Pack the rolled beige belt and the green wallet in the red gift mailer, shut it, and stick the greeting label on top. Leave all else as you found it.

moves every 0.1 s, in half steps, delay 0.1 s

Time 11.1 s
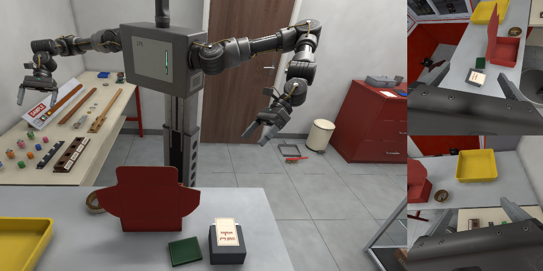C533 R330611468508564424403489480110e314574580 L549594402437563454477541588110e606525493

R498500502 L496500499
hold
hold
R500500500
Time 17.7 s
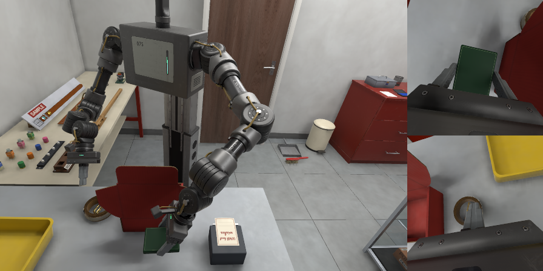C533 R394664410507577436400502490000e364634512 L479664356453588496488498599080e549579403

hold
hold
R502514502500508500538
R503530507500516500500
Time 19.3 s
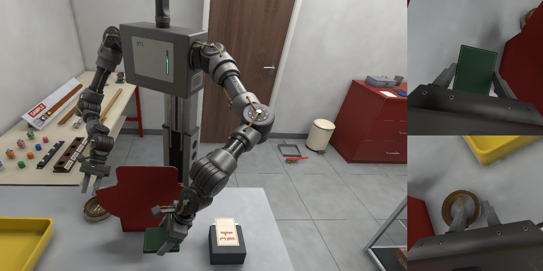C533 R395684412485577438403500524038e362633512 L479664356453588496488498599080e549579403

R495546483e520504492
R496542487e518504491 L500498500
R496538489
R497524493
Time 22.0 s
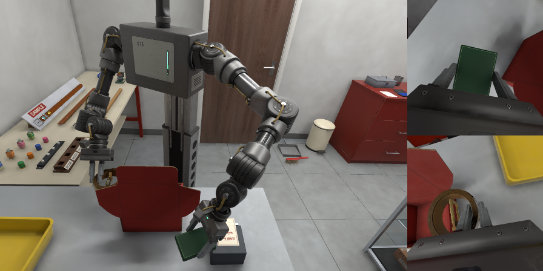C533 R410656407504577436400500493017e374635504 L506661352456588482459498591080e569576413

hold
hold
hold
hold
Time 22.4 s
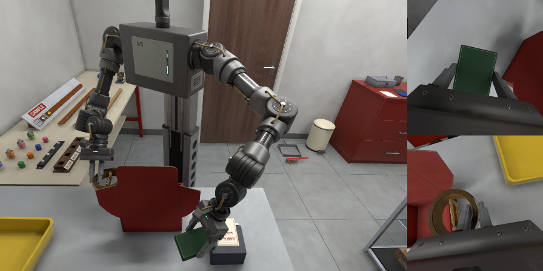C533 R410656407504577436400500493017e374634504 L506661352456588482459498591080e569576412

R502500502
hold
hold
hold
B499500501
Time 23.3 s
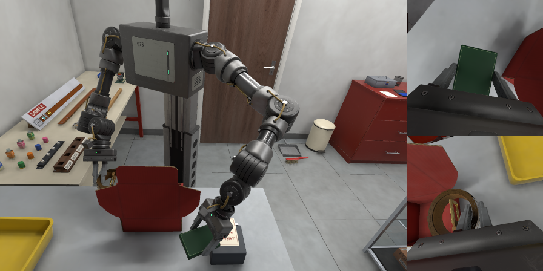C533 R418658408509577437401501488017e380635506 L517662359458588480454498589080e581576429

B451498555
B457498549
B469499536
L485506485 B486500515
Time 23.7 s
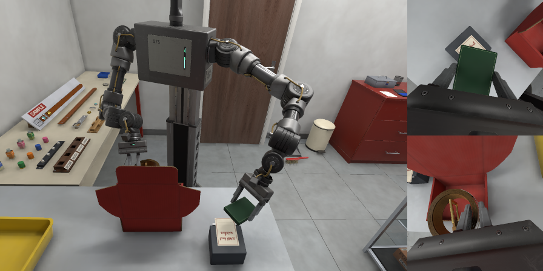C533 R449655425517576437404499472017e392634511 L554660392460587471439499580080e602576465

R487510481 L483508480
hold
L500502498
R504494511
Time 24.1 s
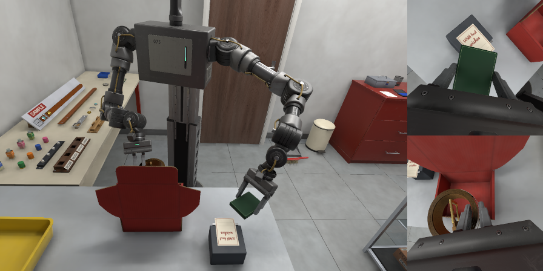C533 R448657422519577439404500471017e392634511 L553662391462588473439498579080e602576465

hold
R499498504
hold
hold
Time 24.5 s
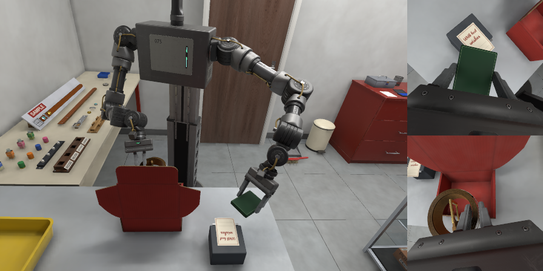C533 R449656425519576438404500471017e392634511 L554661393461588472439498579080e602576465

hold
hold
R509500483500508500500
R517506456502516502500
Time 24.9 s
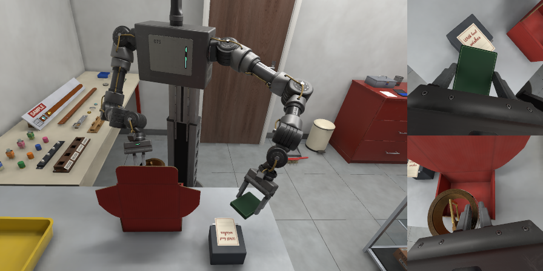C533 R449656424518577438404500472017e392634510 L554661392461588472439498579080e602576465

R524514431502524502500
R532524421502526500500
R534538419500524498500
R530550430496518497500
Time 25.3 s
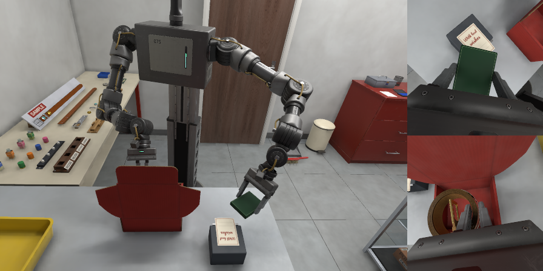C533 R454661409507578437401499488017e396624495 L554661392461588472439498579080e602576465

R517564454496510497500
R507574477
R502580492
R499580496
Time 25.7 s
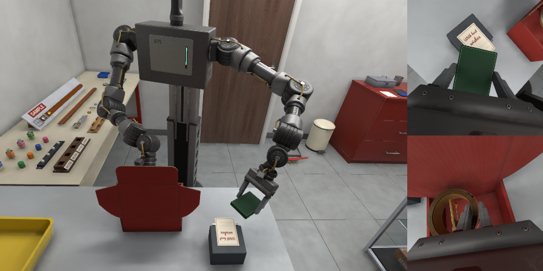C533 R458674400503577436400500494017e402620490 L554661392461588472439498579080e602576465

R500572498e529508508
R502562500
R504548503
R501536504
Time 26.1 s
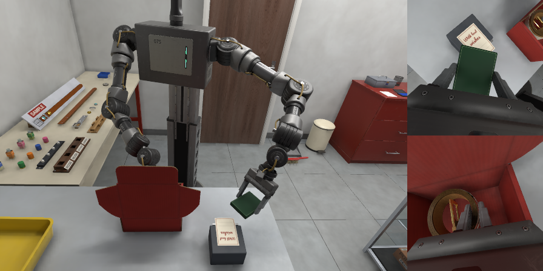C533 R458689400504577436400500494017e408621491 L554661392461588472439498579080e602576465

R500522502
R500512502500500500521
hold
hold
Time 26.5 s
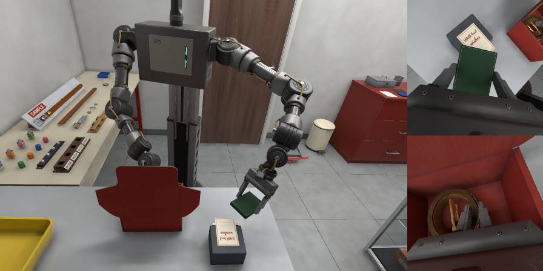C533 R458693400503577436400500494017e410621491 L554661392461588472439498579080e602576465

hold
hold
hold
hold
hold
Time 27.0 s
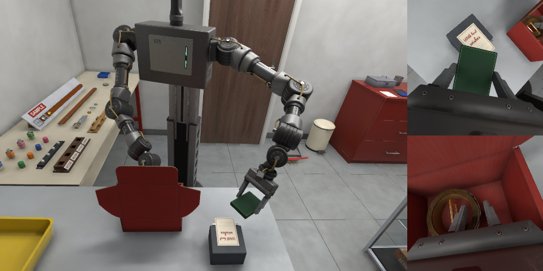C533 R458693400504577436400500494038e410621491 L554661392461588472439498579080e602576465

hold
hold
R498500500
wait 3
R499472504 L473496511502494502500
R498446508 L444492524505488507500
R496426509 L419488541509480508500
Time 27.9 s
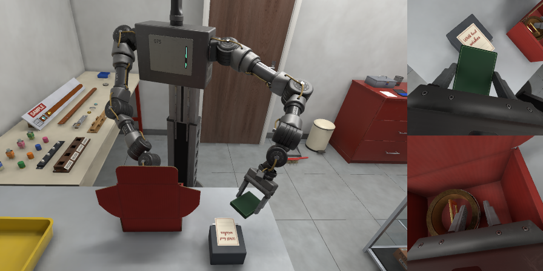C533 R458689400504577436400500494038e406621491 L551661394461588472437497577080e602576466

R496426509498500500500 L408486555509476508500
R492430511496494497500 L404486565509472508500
R484440511497486495500 L407492569509468506500
R467458514493476493500 L405498561507466504500
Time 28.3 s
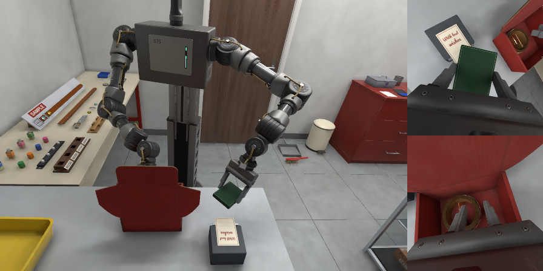C533 R456675402506576435400501491038e396622492 L533658405462587470424489564080e602579466

R452474515490468490462e414510534 L399504549508464502500
R440484517488464489500e407508539 L390510531509464498500
R438486516486464489500 L387516515507462495500
R438488516486466489500 L386520498505462493500
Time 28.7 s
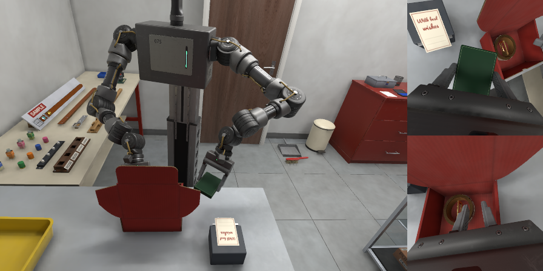C533 R447669406525570433405505470014e378623499 L512659414470589466411486542080e587587456

R434490514484466489500 L390522489504462493500
R430490513484464489500 L394522479500464490500
R420488513483466491500 L395526475500464490500
R407486508485472491500 L398524470498464489500
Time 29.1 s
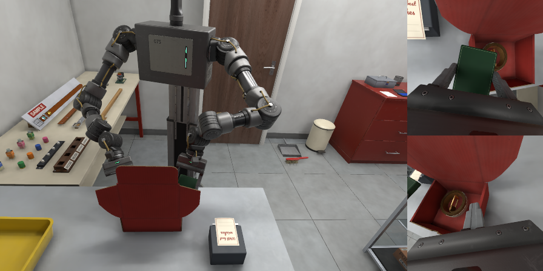C533 R433667409547560435416507446000e361618506 L490664411485591462402491517080e557594444

R398486500489480494500 L406522471496468487500e342494473
R398482480 L425518475496476489500e365478480
R408476458498502502500 L445512479496482491500
R446470430499510504500 L474508489
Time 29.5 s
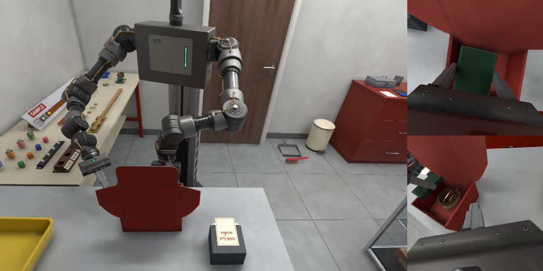C533 R412664407556554437423506437000e351611507 L471669406500591458400499497080e529592441

R489464410501516506500
R522458409502520509500
R532456419502522509500
R528460440502520509500
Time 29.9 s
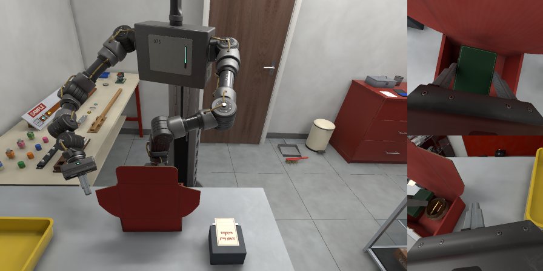C533 R410656390546556431416503446000e359606495 L470670404502590457400500495080e527592441

R516466460501516506500
R507480483499510504500
R501492494500504502500
R502500500
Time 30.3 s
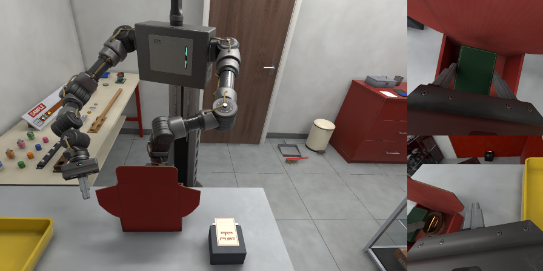C533 R413651382537558428411500454000e363604490 L469669405502590458400500495080e527592441

hold
L500500500500498500500
hold
hold
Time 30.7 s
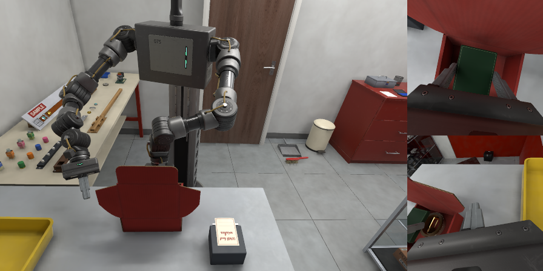C533 R413651382537559428411500454000e363604490 L469670405502591458400500494080e527592441

L500524498
L501548494
L501562494
L501560494
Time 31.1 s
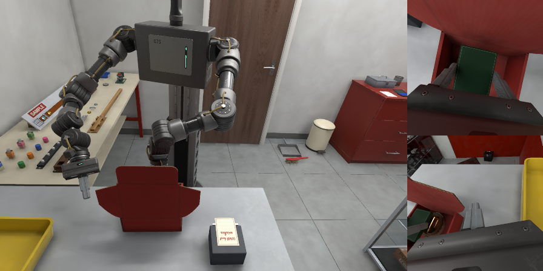C533 R413651382537559428411500454000e363604490 L469676404503591458400500494080e526595442

L501550496
L500536498
L500522502
L500510502500500500521
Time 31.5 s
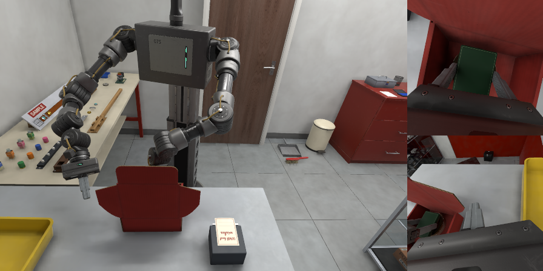C533 R413651382537559428411500454000e363604490 L470686403503591458400500494080e525599445

L500502500
hold
hold
hold
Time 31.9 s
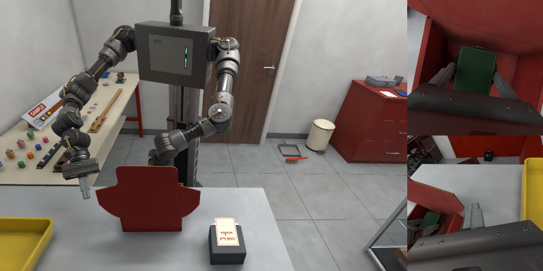C533 R413651382537559428411500454000e363604490 L469686403503591458400500494101e525599445

hold
L500500500
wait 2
L500472502
L499446504
L499430504499498506500
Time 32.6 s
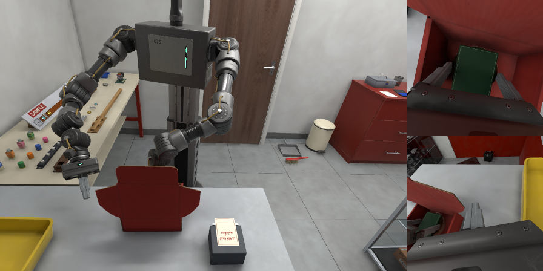C533 R413651382537559428411500454000e363604490 L469683403503591458400500494101e526597443

L501430506500496512500
L503430505500492522500
L503434505500488531460
L507438505501484535460
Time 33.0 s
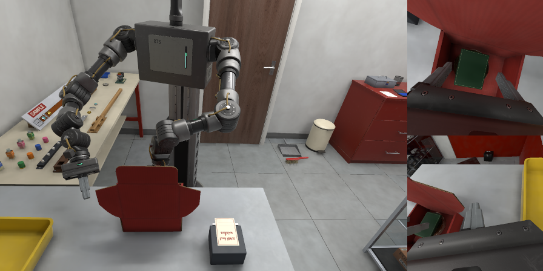C533 R413651382537559428411500454000e363604490 L469669404494590457401488490101e536593441

L507438505503484535460
L507436505505484536460
L507438507510482534464
L505440507512482533500
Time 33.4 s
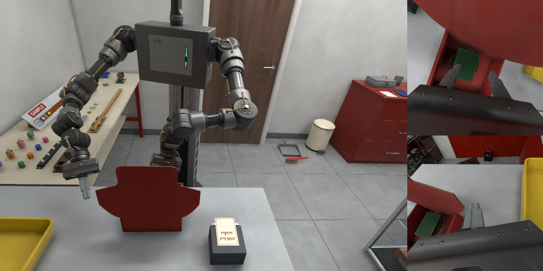C533 R413651382537559428411500454000e363604490 L471656406477587458409465478053e550592442

L505440507512482533500
L503440505512482533500e550484506
L503440505514482531500
L501440504516482532500
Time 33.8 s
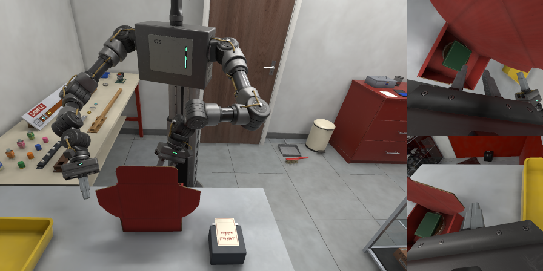C533 R413651382537559428411500454000e363604490 L472643407462584461423448463036e560589443

L501440504517480530500
L500440502519480528500
L498440498519480528500
L497440493519480528500
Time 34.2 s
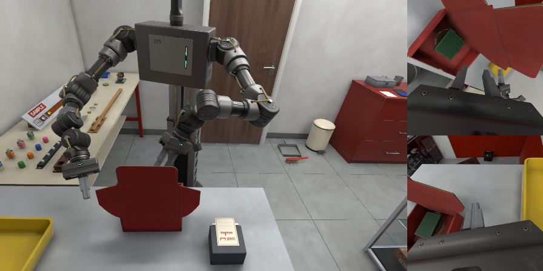C533 R413651382537559428411500454000e363604490 L472631407450579465442439446036e566586444

L496442491519478526500
L494442487522478525500
L496444481522478523500
L496448471522476521500
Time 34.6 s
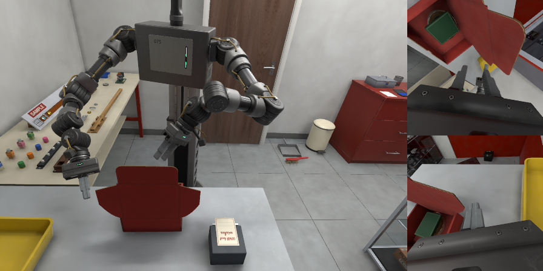C533 R413651382537559428411500454000e363604490 L471619405441574468463439430036e568583444

L495454462522474521500
L497462453523474519500
L501472445523474517500
L503480444524474515500
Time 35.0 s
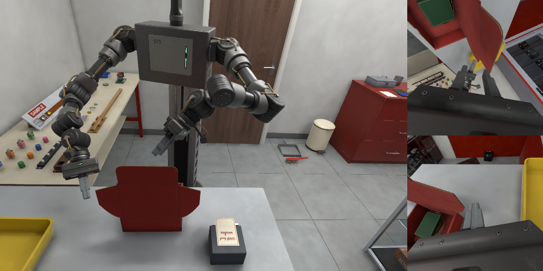C533 R413651382537559428411500454000e363604490 L471610397437571468485449416036e566580442

L505488446522474511500
L507494454517478507500
L505496464511484504500
L504498480506492501500
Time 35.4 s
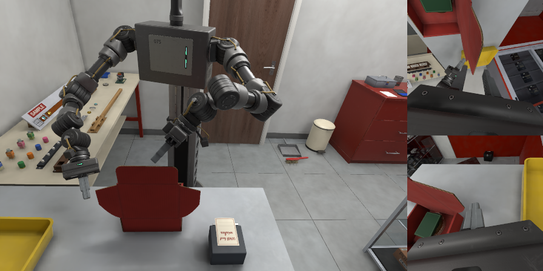C533 R413651382537559428411500454000e363604490 L472608386437571468503461408036e563578440

L502498492
hold
hold
L499524504496500501500
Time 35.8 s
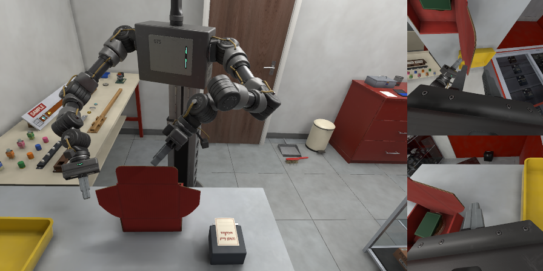C533 R413651382537559428411500454000e363604490 L472608384438571468505463407036e562577440

L499548504492500500500
L501564504484500499500
L502558500476500499500
L500542502470500498500
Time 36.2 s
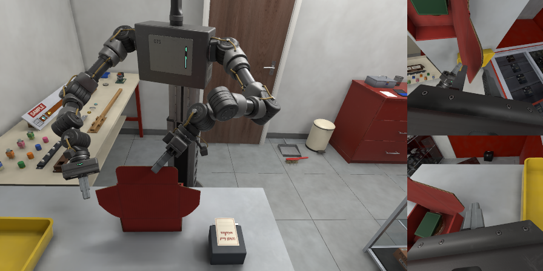C533 R413651382537559428411500454000e363604490 L472619385438568461505453412036e565587444

L499520504466498497500
L499506506462498499500
L499502506460500498500
L500502508460500498500
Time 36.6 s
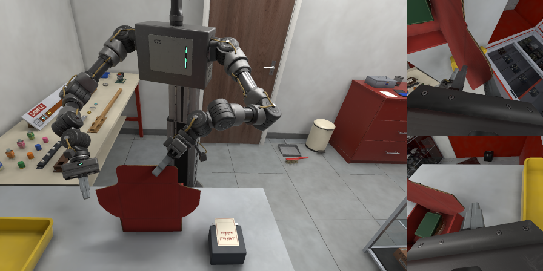C533 R413651382537559428411500454000e363604490 L472621386439556444504432427036e570595450

L500502510460500498500
L499504514460500498500
L497504516460500498500e516544542
L497506516460500498500
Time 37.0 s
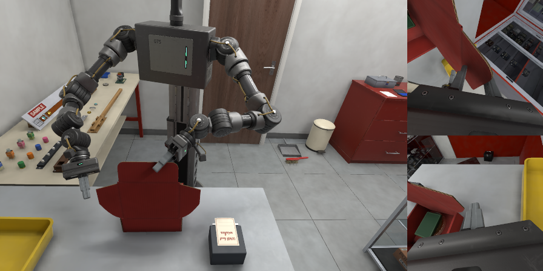C533 R413651383537559428411500454000e363604490 L472621389439539430503414449037e575604459

L497508516460500496500
L497510516460500496500
L497512516460500496500
L495514513460500496500
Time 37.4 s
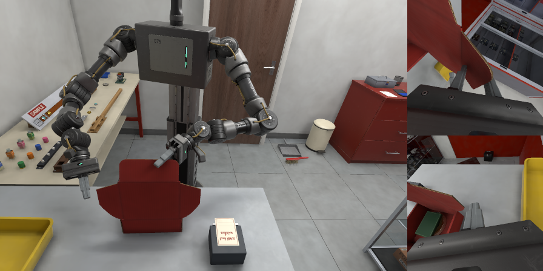C533 R413651383537559428411500454000e363604490 L472622392440518422502403476037e575614468

L495518515462500497500
L496532522466500497500
L497550526470500498500
L496560522476500497500
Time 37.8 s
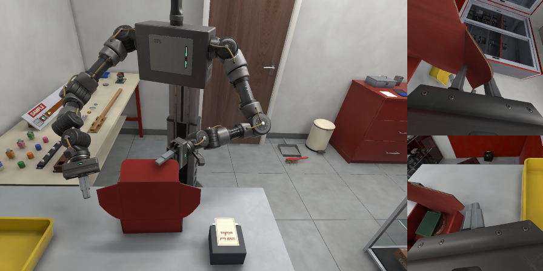C533 R413651383537558428411500454000e363604490 L471627397440499420500400501036e571623476

L497558514478500498500
L497552504484500499500
L498544498488500500500
L499526496
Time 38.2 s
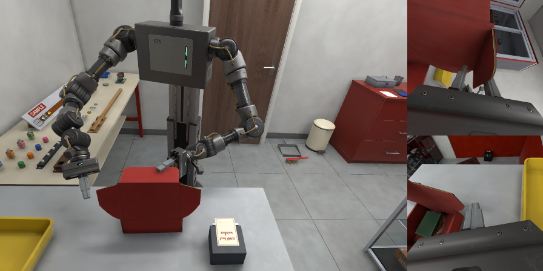C533 R413651383537559428411500454000e363604490 L471637399440490420499401513036e567628480

L498508498500500500519
L500478500510500500500
L506452503518500502500
L527436507528500503500
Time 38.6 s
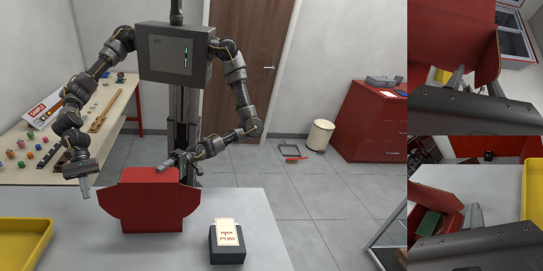C533 R413651382537559428411500454000e363604490 L472634399441494420500400508055e569627480

L554438515534500503500e581444483
L579446515536492505500e587438491
L593458512535486509500
L593476504533482510500
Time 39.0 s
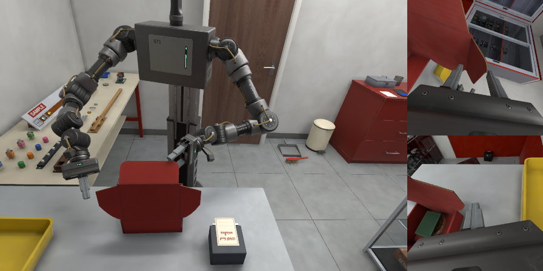C533 R413651382537559428411500454000e363604490 L486623401445512418504402483055e586615478

L591492495533482510500
L586510486533482509500
L583522480533480509500
L578538479533480509500
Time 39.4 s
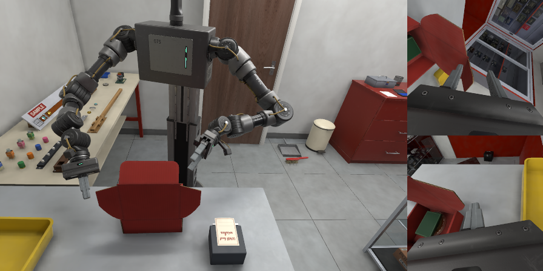C533 R413651382537559428411500454000e363604490 L504624399455528416514409462055e598604480

L572548477533480509500
L565558472533480509500
L553564468533480509500
L540570461533480509500
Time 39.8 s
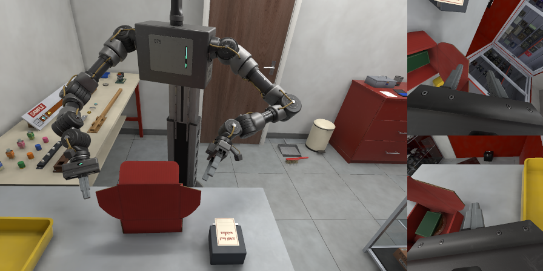C533 R413651383537559428411500454000e363604490 L517635394464545418526421445055e602597479

L528566459529482506500e479496469
L514556462526484505500
L505544466518488503500
L500524480510494502500
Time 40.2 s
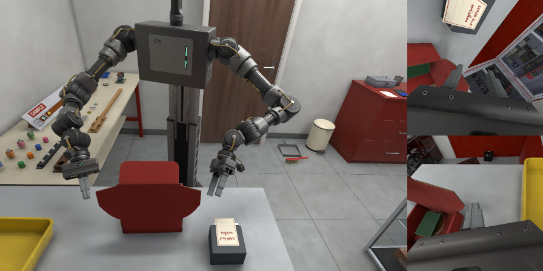C533 R413651382537559428411500454000e363604490 L521647385471558424536433436055e597598473

L499508494504498501500
hold
hold
hold
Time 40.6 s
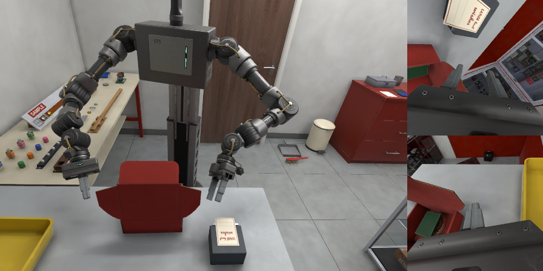C533 R413651383537559428411500454000e363604490 L521648385471559424537434435055e596598472

R515500476 L488500477
R531500455500498500500 L477500453500498500500
R543500439 L470500437
R543502439500498500500 L472500437500498500500
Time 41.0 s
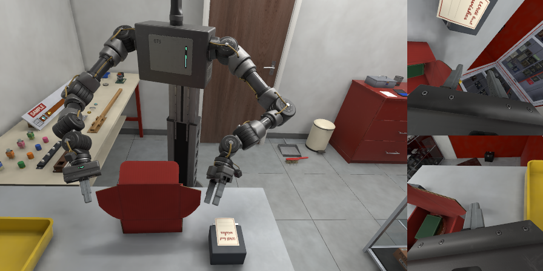C533 R418651375538559428412500453000e371601484 L517648377472559424537434435055e590600468

R534500472500498500500 L473500470500498500500
R522498514 L476498510
R514500545498500500500 L474496538
R514500554496500497500 L472496548496500501500
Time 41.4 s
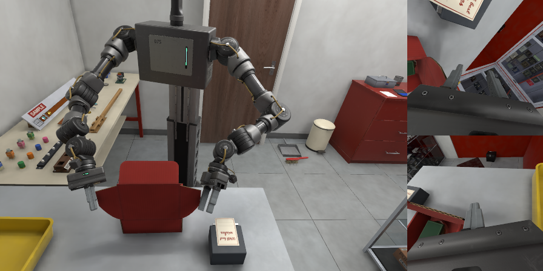C533 R423651374538559428412500453000e374602482 L513649375473559424538434435055e586602465

R524504556494498497500e473544544 L464498548495500503500
R537506552493496495500 L459500543495502503500
R544510545493488495500 L455500534494512501500e497508504
R535508538493480495500 L456502528494522499500
